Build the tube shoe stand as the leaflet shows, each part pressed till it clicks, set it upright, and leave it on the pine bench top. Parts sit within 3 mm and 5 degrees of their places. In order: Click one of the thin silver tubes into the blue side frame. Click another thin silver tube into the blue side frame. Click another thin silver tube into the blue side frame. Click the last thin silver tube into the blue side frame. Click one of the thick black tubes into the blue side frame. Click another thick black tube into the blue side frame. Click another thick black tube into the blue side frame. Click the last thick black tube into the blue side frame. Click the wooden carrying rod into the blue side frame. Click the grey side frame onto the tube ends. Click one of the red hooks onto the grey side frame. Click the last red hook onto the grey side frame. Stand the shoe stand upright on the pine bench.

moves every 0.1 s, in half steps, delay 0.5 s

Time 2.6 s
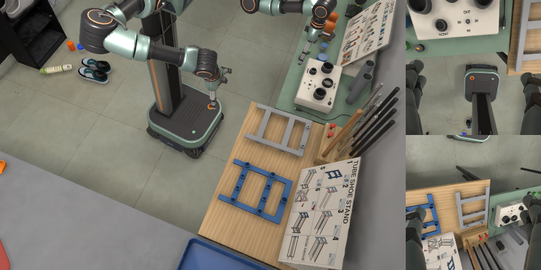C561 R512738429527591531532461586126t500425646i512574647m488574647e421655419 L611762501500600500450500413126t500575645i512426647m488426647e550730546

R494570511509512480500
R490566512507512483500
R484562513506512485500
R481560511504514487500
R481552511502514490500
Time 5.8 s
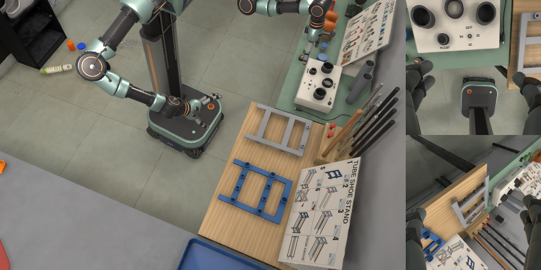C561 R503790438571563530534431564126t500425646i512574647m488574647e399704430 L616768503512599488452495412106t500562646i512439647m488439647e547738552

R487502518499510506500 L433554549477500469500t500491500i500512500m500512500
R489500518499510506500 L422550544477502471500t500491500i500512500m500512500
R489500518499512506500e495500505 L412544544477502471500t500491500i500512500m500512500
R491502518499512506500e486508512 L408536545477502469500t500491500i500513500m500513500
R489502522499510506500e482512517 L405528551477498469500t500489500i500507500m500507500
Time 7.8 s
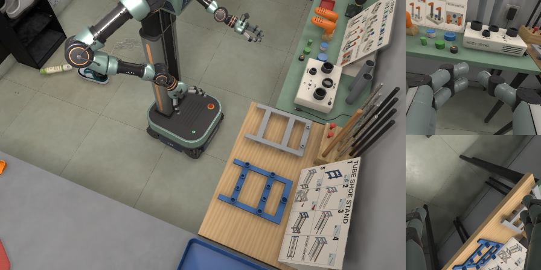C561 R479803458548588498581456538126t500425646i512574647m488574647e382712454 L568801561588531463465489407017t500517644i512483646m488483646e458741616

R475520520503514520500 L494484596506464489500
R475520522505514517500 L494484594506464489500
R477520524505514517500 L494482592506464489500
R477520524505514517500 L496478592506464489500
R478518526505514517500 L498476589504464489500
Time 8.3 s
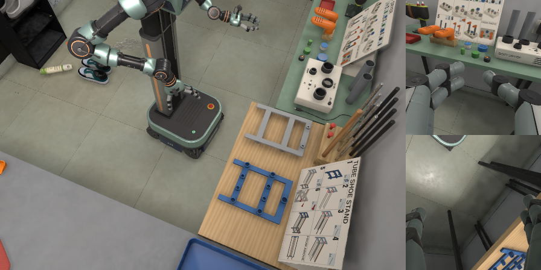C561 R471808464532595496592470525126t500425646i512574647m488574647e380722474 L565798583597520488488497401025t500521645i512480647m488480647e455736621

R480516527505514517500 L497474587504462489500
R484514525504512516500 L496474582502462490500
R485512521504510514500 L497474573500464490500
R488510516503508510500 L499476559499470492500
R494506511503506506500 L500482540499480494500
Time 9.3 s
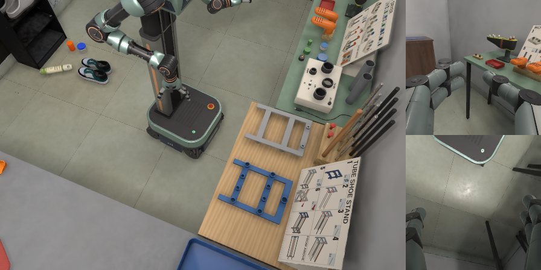C561 R458818477502600499600498501126t500425646i512574647m488574647e388734507 L562786632586502550550501414025t500522645i512480647m488480647e461733635

hold
R500500498
R501502496 L502498498
hold
hold
L502500500
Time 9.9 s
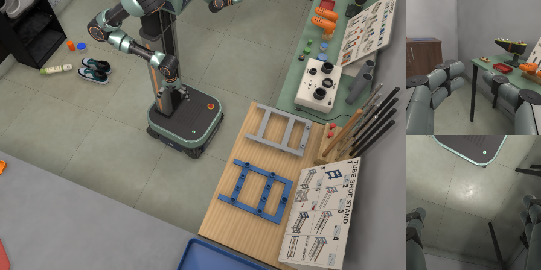C561 R458818478500600500600500499126t500425646i512574647m488574647e389734508 L562784635584500555555500416025t500522645i512480647m488480647e463733637

L502500500
hold
B503498495
B509494483
B516489469
B523484457
B530479445
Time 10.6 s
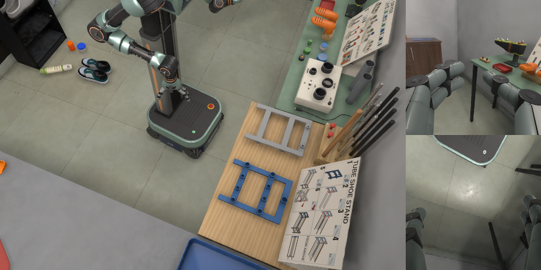C561 R458819477500600500600500499126t500425646i512574647m488574647e389735507 L562784635584500555555500416025t500522645i512480647m488480647e463733637

B534475437
R499500496 B537472429
B537471428
B537471427
B537472427
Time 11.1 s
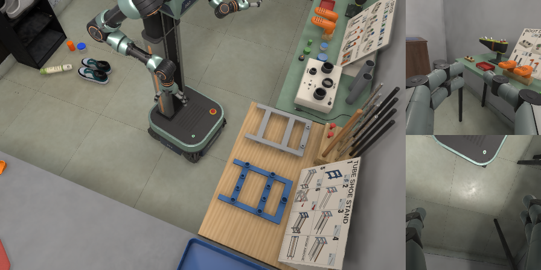C561 R454819470500600500599500489126t500425646i512574647m488574647e389735506 L574785616589500546546499411025t500522645i512480647m488480647e474733629

B534475433
B532476439
B526481450
B520486461
B514491474
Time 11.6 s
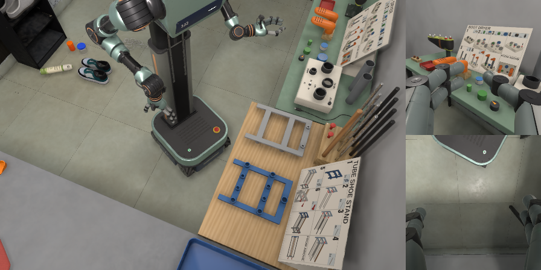C561 R441819450500600500593500463126t500425646i512574647m488574647e388735503 L596784559598500521521500402025t500522645i512480647m488480647e502733600

L501500506500500500500 B507495488
B506500490
B516505479
B530508462
B542509447
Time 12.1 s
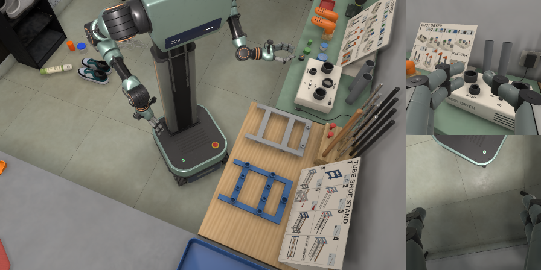C561 R428819439501600501584500445126t500425646i512574647m488574647e387735502 L601784516600500501501500400025t500522645i512480647m488480647e518733573

B548510440
L503500491 B550510437
B546509441
B539508449
B528506462
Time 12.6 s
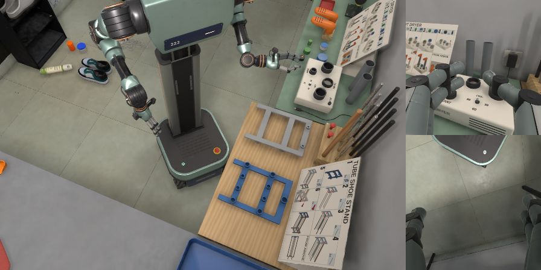C561 R428819437501600500578499438126t500425646i512574647m488574647e391735502 L607784498600500492492500400025t500522645i512480647m488480647e528733561

B514503480
hold
hold
hold
hold
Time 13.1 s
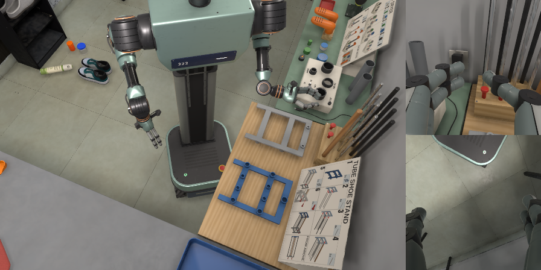C561 R431819425500600500563500422126t500425646i512574647m488574647e409735498 L619785446596500471471500404025t500522645i512480647m488480647e555733526

hold
L505502493
L519504489
L536510484500502500500
L555518475500506500500
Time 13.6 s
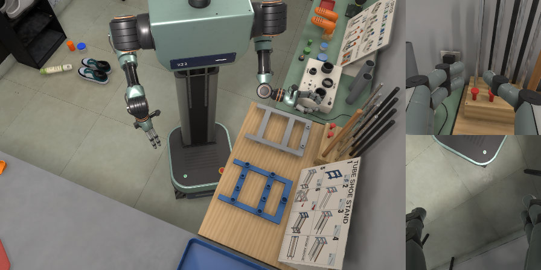C561 R430819426501600500561499421126t500425646i512574647m488574647e411734498 L619784443595500469469500405025t500522645i512480647m488480647e558733521

L572522469500506500500
L581524463500504500500
L581522463500504502500
L568516469
L555508475500502500500
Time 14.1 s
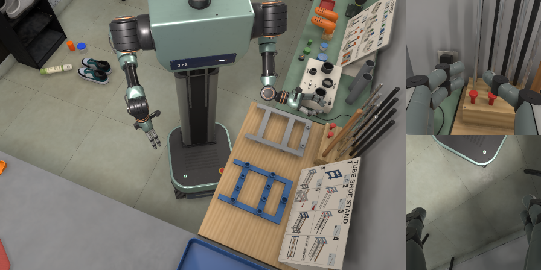C561 R430819425501600500561500421126t500425646i512574647m488574647e411735498 L624786440595500468468500405025t500522645i512480647m488480647e563734519

L544504481
L542500481
L536498484
L528500488
L515500492
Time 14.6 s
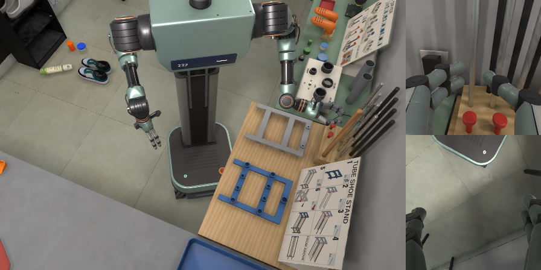C561 R431819425500600500561500421126t500425646i512574647m488574647e411735498 L645792431593500464464500407025t500522645i512480647m488480647e582737510

L504498497
hold
hold
hold
hold
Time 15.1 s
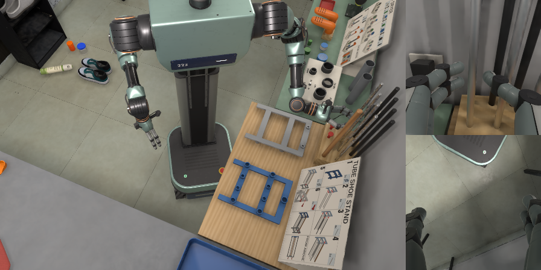C561 R431819425500600500561500421126t500425646i512574647m488574647e411735498 L655792427593500463463500407025t500522645i512480647m488480647e589737504

hold
L496498501
hold
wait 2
Lt500496500i500506500m500506500
L502500500
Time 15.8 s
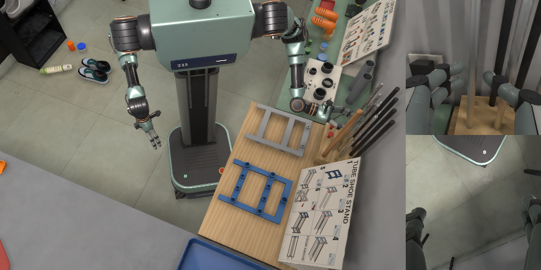C561 R431819425500600500561500421126t500425646i512574647m488574647e411735498 L655792427593500463463500407025t500522645i512480647m488480647e590737504

Lt500496500
Lt500496501i500506500m500506500
Lt500496500i500506500m500506500
Lt500495500i500506500m500506500
Li500506500m500506500
Lt500494498i500504498m500505498
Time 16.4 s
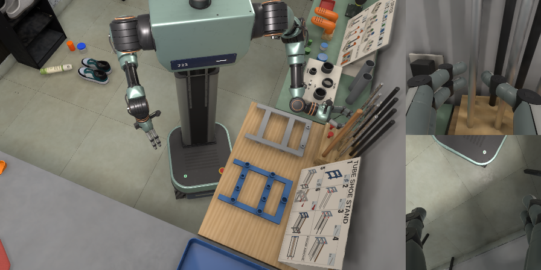C561 R431819425501600500561500421126t500425646i512574647m488574647e411735498 L655792427593500464464500407017t500518645i512484647m488484647e589737504

Lt500485493i500511494m500512494
Lt500475487i500518490m500518490
L498484498t500474485i500519490m500520489
L498462498t500474486i500519491m500520490
L500438500
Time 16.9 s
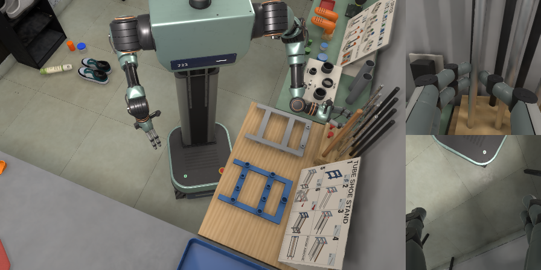C561 R431819425500600500561500421126t500425646i512574647m488574647e411735498 L655792427593500464464500407009t500515646i512490648m488489648e590737504

L500418500
L485414496500502500500
L458420490500506500500
L434436482500512498500
L415452471500524498500
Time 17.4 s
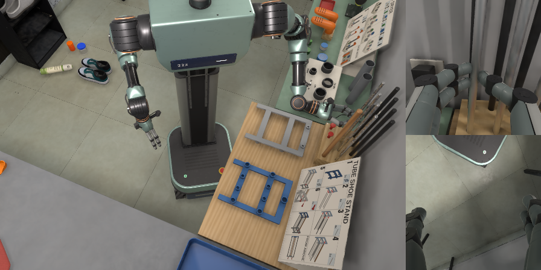C561 R431819425500600500561500421126t500425646i512574647m488574647e411735498 L655787427593500464464500407006t500513645i512491646m488490646e592734505

L403472464500532498500
L400492465500536498500
L400506465500538498500
L401516465500540500500
L401524461500540500500
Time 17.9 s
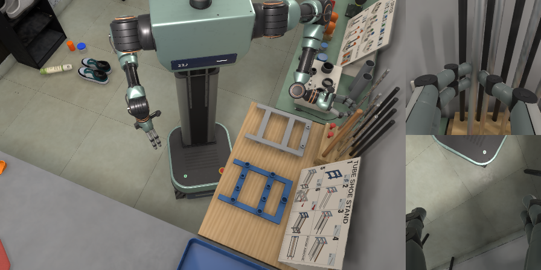C561 R431819425500600500561500421126t500425646i512574647m488574647e411735498 L645767424590501457457500410006t500513645i512491646m488490646e607715507

L403528458500540500500
L406530456500540500500
L410532453502540500500
L414532451502540500500
L417530446502542502500
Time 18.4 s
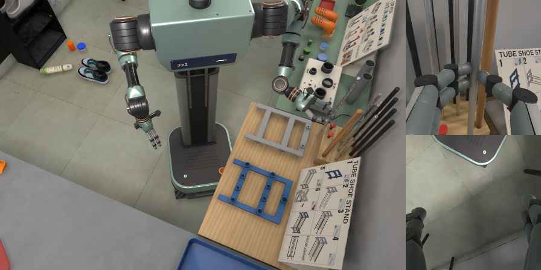C561 R431819425500600500561500421126t500425646i512574647m488574647e411735498 L615768413568500427427500432006t500513645i512491646m488490646e584723520

L424528443500542502500
L430526440500542502500
L435524435502542502500
L441520432502540500500
L449518431502540500500
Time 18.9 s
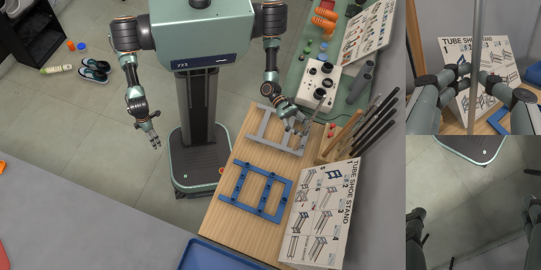C561 R430819425501600500561500421126t500425646i512574647m488574647e411735498 L592775401542500409409500458006t500513645i512491646m488490646e568730521

L455516428502540502500
L462514425502536502500
L467512420502534500500
L469508416502532500500
L473508417502524500500
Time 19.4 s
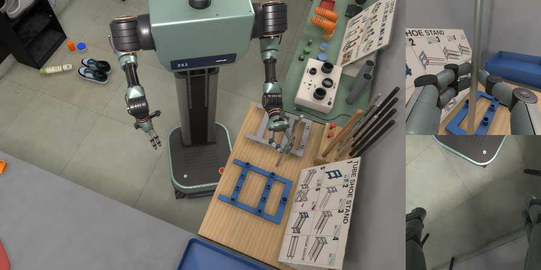C561 R430819425501600500561500421126t500425646i512574647m488574647e411735498 L574780385507499400400500493006t500513645i512491646m488490646e565740513

L478508424502514500500
L482508438
L487508457502502502500
L493504479
hold
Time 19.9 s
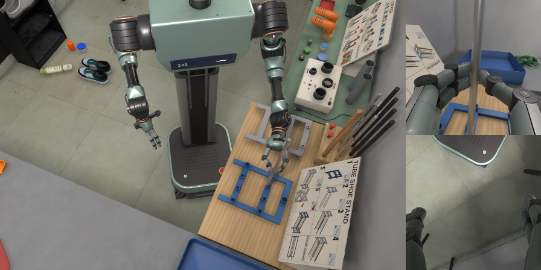C561 R431819425500600500561500421126t500425646i512574647m488574647e411735498 L562783362475499403403500525006t500513645i512491646m488491646e568753492

hold
hold
L500500500
hold
L502500500
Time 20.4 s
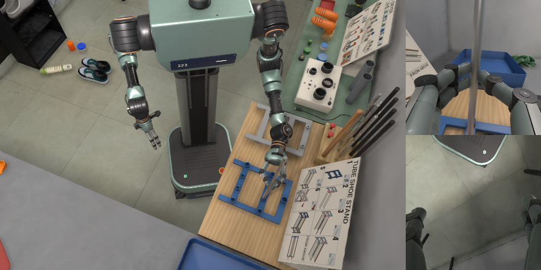C561 R430819425501600500561500421126t500425646i512574647m488574647e411735498 L559784352472500404404499528006t500513645i512491646m488491646e565758482

L506498499
L508498499
hold
L502502500
L500508500
L500514500
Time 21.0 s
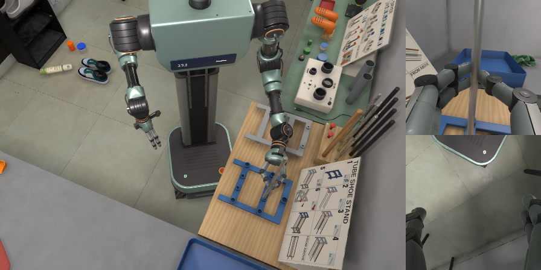C561 R430819425501600500561500421126t500425646i512574647m488574647e411735498 L560784352472500404404500528006t500513645i512491646m488491646e565758482

L500516500
L500512500
hold
hold
hold
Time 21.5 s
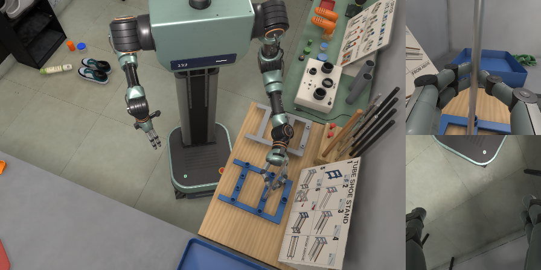C561 R430819425501600500561500421126t500425646i512574647m488574647e411735498 L561786352472500404404499528006t500513645i512491646m488491646e566758481

hold
hold
L500500502
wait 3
L500506500
L500514500
L500518500
L500518500
